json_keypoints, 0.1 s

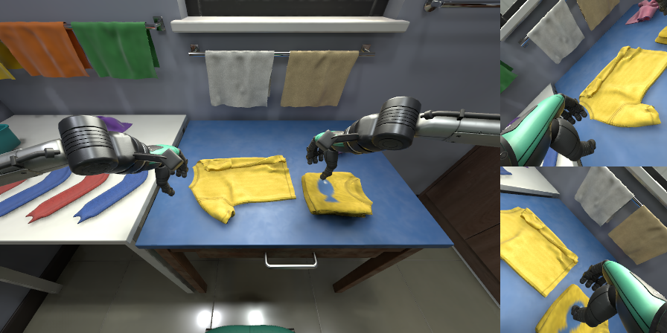R 520 -184 870, 0 0 -100, 97 26 0, 44, tips 15 18 124, 21 76 125, 4 76 125, -12 76 121, -27 79 109. L 471 184 868, -1 1 -100, -98 18 1, 44, tips 15 -17 124, 21 -76 125, 4 -76 125, -13 -76 122, -27 -79 110. Base. Head 0 33. Camera 183 0 1217, 70 0 -71, 0 -100 0
{"right": {"points": [520.2, -183.7, 990.0, 489.0, -191.8, 870.1, 550.4, -175.3, 869.9], "thumb": [15.4, 17.7, 124.4], "index": [21.3, 76.3, 125.5], "middle": [4.2, 76.1, 125.2], "ring": [-12.5, 76.4, 121.4], "little": [-27.5, 78.5, 108.8]}, "left": {"points": [472.1, 183.1, 988.5, 439.9, 189.8, 868.7, 503.0, 178.4, 868.3], "thumb": [14.8, -17.1, 124.4], "index": [20.6, -75.9, 124.9], "middle": [4.3, -76.4, 124.9], "ring": [-12.8, -76.5, 121.6], "little": [-27.3, -78.7, 109.5]}, "base": [0.0, 0.0, 0.000], "head": [-0.001, 0.577]}

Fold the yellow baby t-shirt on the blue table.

{"right": {"points": [518.5, -174.7, 984.7, 491.8, -183.2, 864.8, 544.0, -165.8, 864.6], "thumb": [15.4, 22.7, 124.4], "index": [21.3, 71.3, 125.5], "middle": [4.2, 71.1, 125.2], "ring": [-12.5, 71.4, 121.4], "little": [-27.5, 72.5, 108.8]}, "left": {"points": [468.4, 168.2, 982.1, 439.0, 172.2, 862.3, 496.2, 166.0, 861.9], "thumb": [14.8, -23.1, 123.4], "index": [20.6, -74.9, 124.9], "middle": [4.3, -75.4, 124.8], "ring": [-12.8, -73.4, 121.6], "little": [-27.3, -74.7, 109.5]}}
